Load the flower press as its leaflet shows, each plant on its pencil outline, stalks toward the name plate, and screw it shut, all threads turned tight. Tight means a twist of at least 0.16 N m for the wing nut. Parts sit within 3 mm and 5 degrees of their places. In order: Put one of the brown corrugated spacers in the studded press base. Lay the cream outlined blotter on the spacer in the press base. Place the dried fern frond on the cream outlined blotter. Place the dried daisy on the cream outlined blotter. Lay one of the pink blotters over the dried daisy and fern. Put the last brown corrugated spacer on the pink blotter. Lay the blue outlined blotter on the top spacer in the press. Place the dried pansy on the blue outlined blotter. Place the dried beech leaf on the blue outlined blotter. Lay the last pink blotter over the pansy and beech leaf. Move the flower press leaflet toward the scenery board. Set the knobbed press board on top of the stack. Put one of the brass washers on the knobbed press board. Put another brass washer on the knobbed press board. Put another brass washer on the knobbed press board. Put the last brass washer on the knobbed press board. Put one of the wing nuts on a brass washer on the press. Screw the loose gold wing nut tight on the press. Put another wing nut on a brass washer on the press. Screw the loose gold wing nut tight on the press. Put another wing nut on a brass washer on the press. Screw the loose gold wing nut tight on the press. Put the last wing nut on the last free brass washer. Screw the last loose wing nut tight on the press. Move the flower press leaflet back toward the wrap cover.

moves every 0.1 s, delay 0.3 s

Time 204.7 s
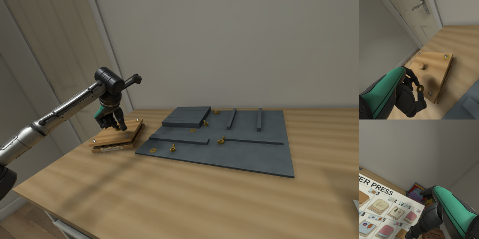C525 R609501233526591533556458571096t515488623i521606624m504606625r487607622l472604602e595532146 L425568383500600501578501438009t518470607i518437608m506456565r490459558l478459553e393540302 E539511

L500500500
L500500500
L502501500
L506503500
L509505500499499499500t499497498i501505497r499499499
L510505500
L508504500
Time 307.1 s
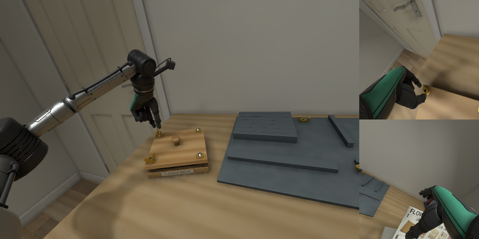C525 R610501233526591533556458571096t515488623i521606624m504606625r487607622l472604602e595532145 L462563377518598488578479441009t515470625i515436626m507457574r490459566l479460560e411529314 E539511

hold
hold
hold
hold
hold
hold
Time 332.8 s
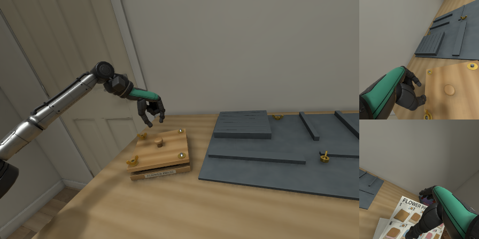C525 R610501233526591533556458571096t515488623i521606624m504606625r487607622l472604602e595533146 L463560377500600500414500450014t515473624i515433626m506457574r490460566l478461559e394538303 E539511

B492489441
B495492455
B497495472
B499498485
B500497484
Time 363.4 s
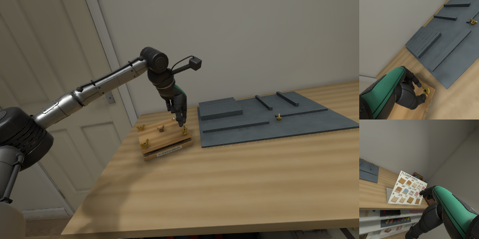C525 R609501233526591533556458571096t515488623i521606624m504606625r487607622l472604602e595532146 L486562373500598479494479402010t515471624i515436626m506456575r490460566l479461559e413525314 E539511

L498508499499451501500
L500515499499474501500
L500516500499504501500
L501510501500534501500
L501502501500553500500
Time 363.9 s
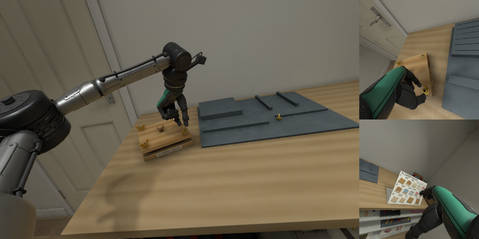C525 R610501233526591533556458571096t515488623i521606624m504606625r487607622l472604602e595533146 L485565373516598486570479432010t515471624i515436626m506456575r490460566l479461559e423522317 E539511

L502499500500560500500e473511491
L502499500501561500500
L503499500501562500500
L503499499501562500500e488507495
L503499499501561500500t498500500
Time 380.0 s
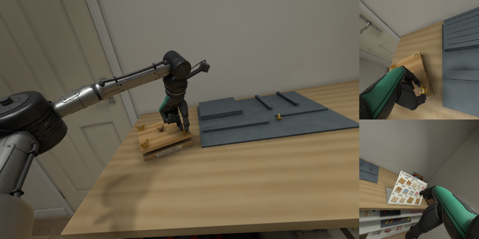C525 R609501233526591533556458571096t515488623i521606624m504606625r487607622l472604602e595532146 L486568373507598481538479410011t516471624i515436625m506456575r490460566l479461559e417523315 E539511

L500499498511547497500t499498500
L499502498511521497500
L499505498509493496500t498498500
L500504499505485497500
L500502500502492498500
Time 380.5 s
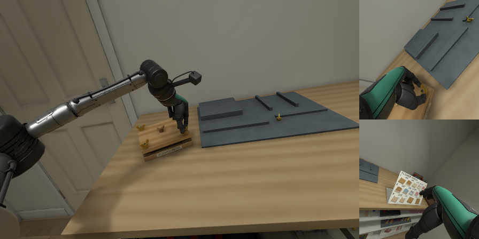C525 R610501233526591533556458571096t515488623i521606624m504606625r487607622l472604602e595533146 L486568373496600494457493410011t516471624i515435625m506456575r490460566l479461559e405531310 E539511

hold
hold
L499499500
hold
hold
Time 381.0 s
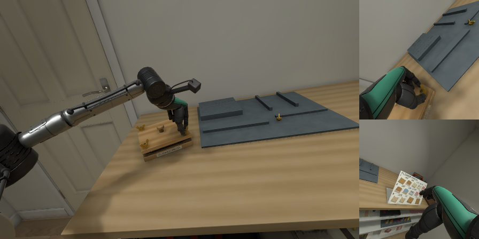C525 R610501233526591533556458571096t515488623i521606624m504606625r487607622l472604602e595533146 L486570373500600500469500405009t515470624i515436625m506456575r490460566l479461559e403532309 E539511

L499500500
L498500500
Lt499500500
Lt499501500
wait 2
Lt499499500i500505500
Lt500499500
hold
Li501505500
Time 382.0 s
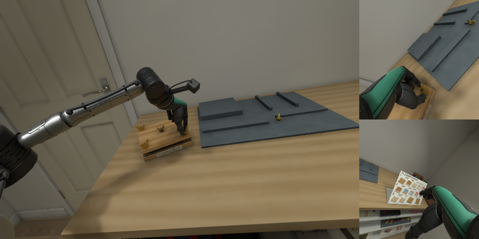C525 R610501233526591533556458571096t515488623i521606624m504606625r487607622l472604602e595533146 L486570373500600500469500405010t515471625i515436625m506456575r490460566l479461559e403533309 E539511

Lt500492498i501507498m500500499
Lt501482495i503516494m500500497r500500497l500499498
Lt501480493i503518492l501500497
Lt500480493i503519492m500500497r500500497
L500500500500510500500m500500497r500500497l501499497
L500500500500527501500t500482493m500500497r500500497l500500498e493502494
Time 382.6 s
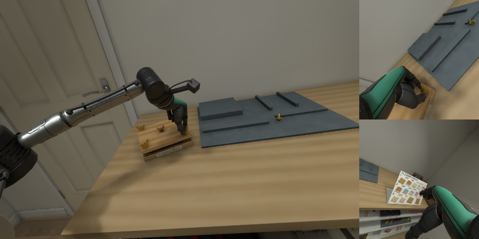C525 R610501233526591533556458571096t515488623i521606624m504606625r487607622l472604602e595533146 L486570373500600500469500405004t516468624i516442625m506456573r490460565l479461558e403532309 E539511

L500500500500540500500t501478491i504521490m500500497l500500498
L500500500500545500500t502474489i505525488m500500497r500500497l500500498
L500500500500543500500t501471487i506528485m500500497l500499498
L501500499500538500500t499469485i506532482m500500497r500499497l500499498
L501500499500533499500t498466483i508535479m500500497l500499498
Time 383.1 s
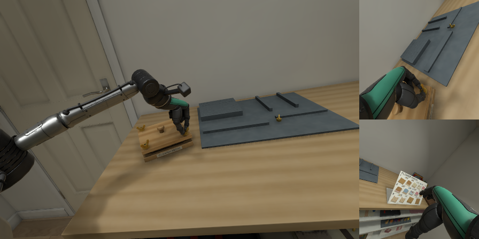C525 R610502233526591533556458571096t515488623i521606624m504606625r487607622l472604602e595533145 L486570373500600500436500423002t518466624i516442625m506456569r490460560l479461554e401534308 E539511

L501500498500531499500t495471486i506531483m500500497
Re499500500 L501500498500531500500t493476490i506528487r499499499l500499499e514494509
L500502498500532501500t495482492i504519490r499498500l500499500
L500502499500526501500t494481491i504520489m500500501l500500501
Lt494480491i504521489r500499501
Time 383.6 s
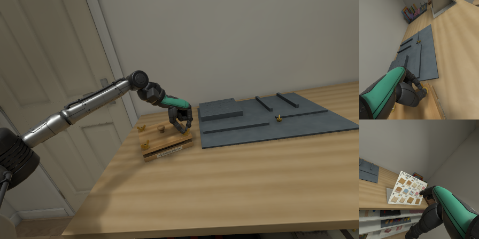C525 R610502233526591533556458571096t515488623i521606624m504606625r487607622l472604602e595533145 L486570373500600500404500473000t524459622i517448623m506456564r491459557l479459552e405533311 E539511

Lt493479490i505522488
Lt493478489i505523487
hold
L500503498500498501500t495478489i505524486
L499503499499483501500t495485494i503516492m500500502r500501501l501500501
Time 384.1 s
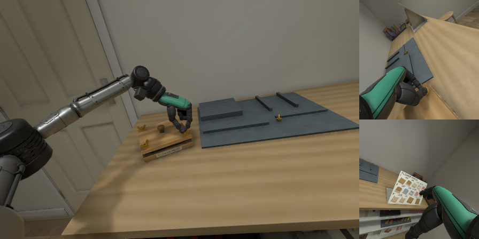C525 R610502233526591533556458571096t515488623i521606624m504606625r487607622l472604602e595533145 L486569373501600500400501500000t527459622i517448624m506456565r490457558l478459552e409532313 E539511

L499502499499466501500t493502500i500499499m500502504r500502504l500500503
L499500499500459501500t491513502i498487501m500503506r500503505l501503504
L499498499500462501500t490515502i497484502m500500507r500501506l500502506
L499492500500474500500t489517503i497482503m500499505
L499485501501486500500t490515502i499491501r500499503
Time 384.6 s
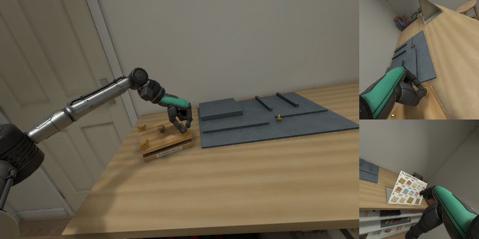C525 R610502233526591533556458571096t515488623i521606624m504606625r487607622l472604602e595533145 L486569373500600500407500464000t523460622i517447623m506457569r490460561l478460555e404534310 E539511

L499479500501495500500t493508500i500499500r500500502e502492499
Re502502502 L500478499t499501500
L500484500t502496500i500503500
Lt504495500
Lt503496500i500501500
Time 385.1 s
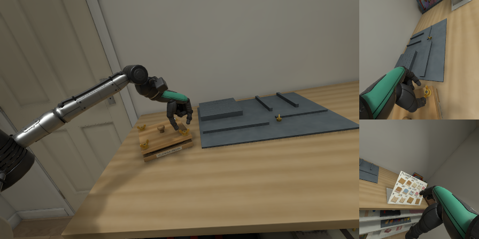C525 R610501233526591533556458571096t515488623i521606624m504606625r487607622l472604602e595533145 L486562373500600500418500442020t511479624i515432625m506456574r490460566l478461559e402532308 E539511

hold
L500499499
B502499501
B507495505
B514489510
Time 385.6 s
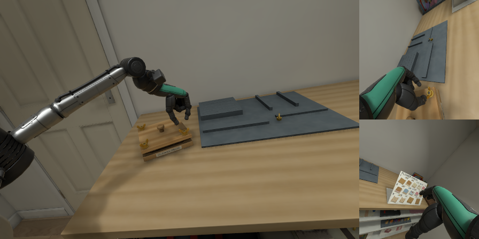C525 R609501233526591533556458571096t515488623i521606624m504606625r487607622l472604602e595533146 L486560373500600500418500442014t515474624i515433626m506456574r490460566l478461559e402532309 E539511

L502501501 B522484515
B529479519
B535476523
B538473525
B540472526
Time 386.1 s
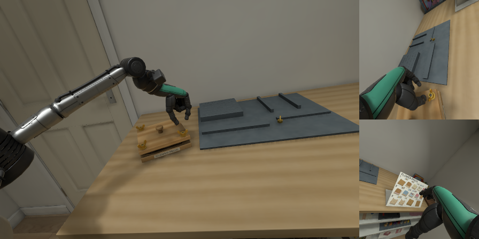C525 R609501233527591533556458571096t515488623i521606624m504606625r487607622l472604602e596533146 L486560373500600500418500442014t515473624i515433626m506456574r490460566l478461559e403532309 E539511

B540472526
B538473526
B534476523
B529479520
B523484515
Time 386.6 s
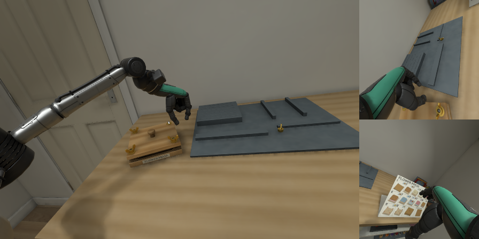C525 R609501233526591533556458571096t515488623i521606624m504606625r487607622l472604602e595532146 L486560373500600500418500442014t515473624i515433626m506456574r490460566l478461559e402532309 E539511

B515489510
hold
hold
hold
hold
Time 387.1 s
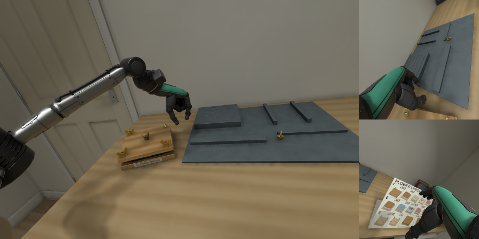C525 R609501233526591533556458571096t515488623i521606624m504606625r487607622l472604602e595532146 L486560373499600500418500442014t515473624i515433626m506456574r490460566l478461559e402531308 E539511

hold
hold
hold
hold
hold
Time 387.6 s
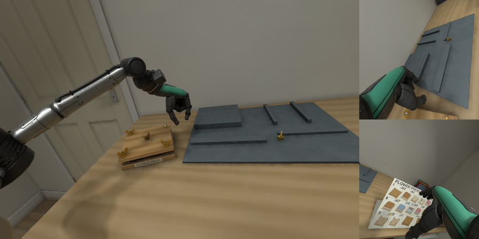C525 R609501233526591533556458571096t515488623i521606624m504606625r487607622l472604602e595533146 L486560373500600500418500442014t515473624i515433626m506456574r490460566l478461559e402532308 E539511

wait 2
Lt500501500i500498500
Lt500509502i499489502
Lt500523502i499475502
Lt500533500i500467499
Lt500530497i501473496
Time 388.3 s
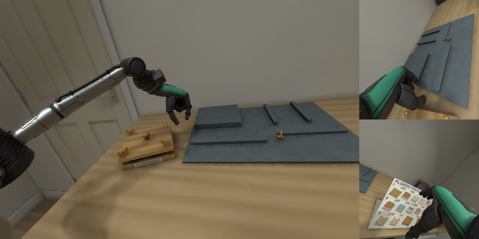C525 R609501233526591533556458571096t515488623i521606624m504606625r487607622l472604602e595533146 L486560373500600500418500442017t515475625i515430626m506456574r490460566l478461559e402532309 E539511

hold
hold
hold
hold
L511501497500494500500t500491501i500505501
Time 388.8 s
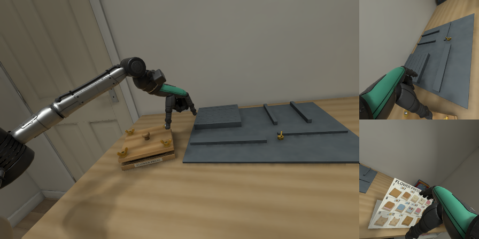C525 R609501233526591533556458571096t515488623i521606624m504606625r487607622l472604602e595533146 L486560373500600500418500442071t515511623i515395624m506456574r490460566l478461559e402532309 E539511

L524503494500486500500t500485501i499511501
L539505490500478500500t500485499i499511501
L547506488500473500500t500488494i500513496
L554507486500469500500t500489487i500513488e540476516
L556508485500467499500t501489485i501514483e551473516
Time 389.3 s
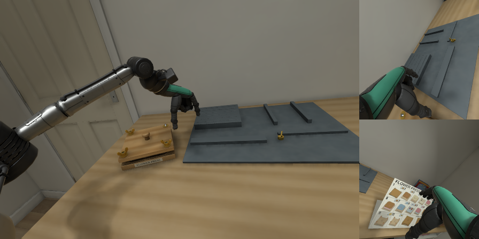C525 R609501233526591533556458571096t515488623i521606624m504606625r487607622l472604602e596533146 L494561371500600500429500429053t515499624i515405625m506456574r490460566l478461559e406529311 E539511

L557507485500466499500t501491488i501510487e562472514
L557508486500466500500t502489493i502510493
L558507486500466500500t501491497i501510498
L558509486500466500500t501494499i501505499
L558508486500467499500t500499500i501505500e585496491
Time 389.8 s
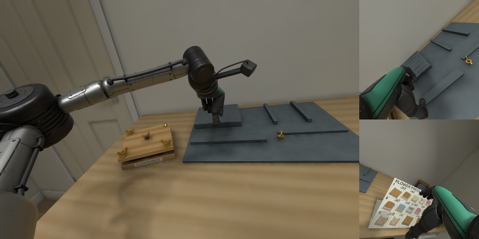C525 R609501233526591533556458571096t515488623i521606624m504606625r487607622l472604602e595532146 L521565364499600500477499403027t516482607i516424608m506456574r490460566l478461559e433517318 E539511

L557508485500467499500e586502482
L552508486501469500500t499500500
L546510487501474500500t500497500i500501500
L529516492500483500500t501496500
L513519496t500498499i500504499r500500499
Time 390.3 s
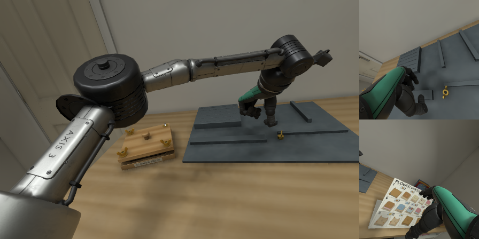C525 R609501233526591533556458571096t515488623i521606624m504606625r487607622l472604602e595532146 L549569357500600499534499406018t517477607i518433608m506456574r490460566l478461559e475517312 E539511

L502513500t501499500i500501500r500500499
L499505500501500499500t500498499i500502499
Lt500499500i500498500r500500501
L500499500r500500501
Li500499501
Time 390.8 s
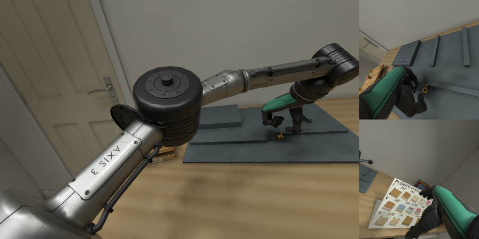C525 R609501233526591533556458571096t515488623i521606624m504606625r487607622l472604602e595533146 L557576355500600500547500412013t517473606i518435607m506456574r490460566l478461559e488523306 E539511

hold
L500504502
L500511503500501501500
L500517503
L501518502
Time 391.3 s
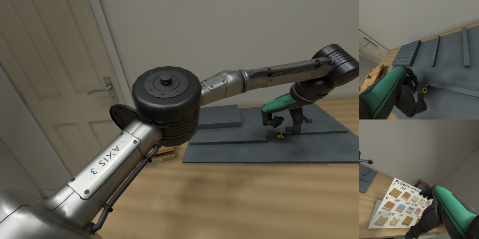C525 R609501233526591533556458571096t515488623i521606624m504606625r487607622l472604602e595533146 L557576355500600500548500412013t517473606i518433608m506456574r490460566l478461559e487523307 E539511

L500516501
L500513500
L499509500
L500504500
hold
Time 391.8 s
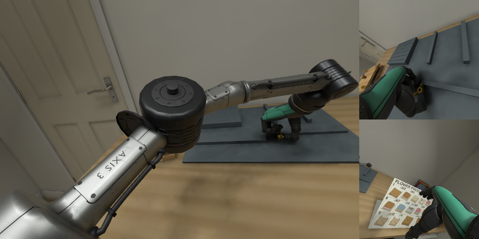C525 R609501233526591533556458571096t515488623i521606624m504606625r487607622l472604602e595533146 L557584356499600500547500412013t517473606i518433608m506456574r490460566l478461559e488528307 E539511

Li499499501
hold
Lt501498500i500502501
Lt500495501i500504501
hold
Lt500496500i501505500
Li500505500
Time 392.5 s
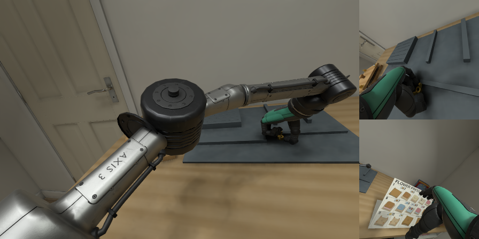C525 R609501233526591533556458571096t515488623i521606624m504606625r487607622l472604602e595533146 L557585356499600500547501412011t518471606i517435607m506456574r490460566l478461559e488528308 E539511

Li500505500
Lt500498500i500505501
Lt500498500
Lt500502500i500505500
Lt500500499i500502499r500500499
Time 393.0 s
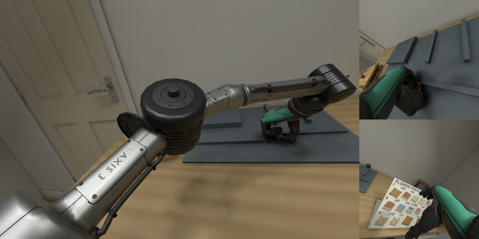C525 R610501233526591533556458571096t515488623i521606624m504606625r487607622l472604602e595533146 L557585356500600501547501412005t517467606i518439608m506456574r490460566l478461559e488528308 E539511

Lt501497498i501503498m500500497r500500497l501499498
hold
Lt501496499i501504499m500500497r500500497l501499497
L501498499m500500497r500500497
L501493499m500500497r500500497l500500498
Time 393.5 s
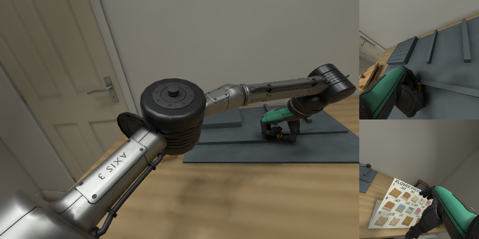C525 R609501233526591533556458571096t515488623i521606624m504606625r487607622l472604602e596533146 L557585356499600500547501412004t518467606i518440607m506456572r490460564l479460558e488528308 E539511

L501486499t500497499m500500497r500500497l500500498e500491497
L500479500i500504498m500500497r500500497l500500498e499488496
L499477500
L499480500m500499497r500499498l500499498
L500489499
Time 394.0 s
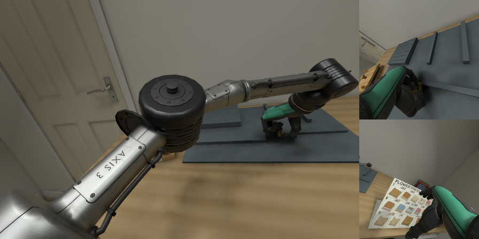C525 R609501233526591533556458571096t515488623i521606624m504606625r487607622l472604602e595532146 L557580356499600500547500412003t518467606i518441608m506456567r490460560l479460555e488525307 E539511

L500495500
L500499500r499499499
hold
hold
hold
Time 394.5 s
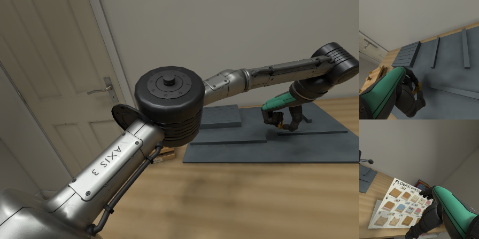C525 R609501233526591533556458571096t515488623i521606624m504606625r487607622l472604602e595533146 L557575356499600500547500412004t518467606i518441608m506455564r490458558l478459553e488523306 E539511

hold
L501500499
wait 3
L500492500
L500486500
L500487500
hold
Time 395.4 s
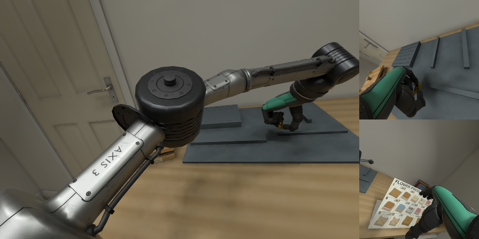C525 R609501233526591533556458571096t515488623i521606624m504606625r487607622l472604602e595533146 L558575356499600500547500412004t518467606i518441608m506455564r490458558l478459553e489523306 E539511

L499500500
hold
hold
B502503505
B508512519
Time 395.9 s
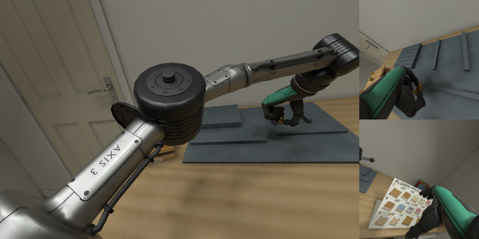C525 R609501233526591533556458571096t515488623i521606624m504606625r487607622l472604602e595533146 L558571356499600500547500412004t518467606i518441608m506455564r490458558l478459553e489522305 E539511

B516525537
B523535553
B526540560
B524538557
B519530545
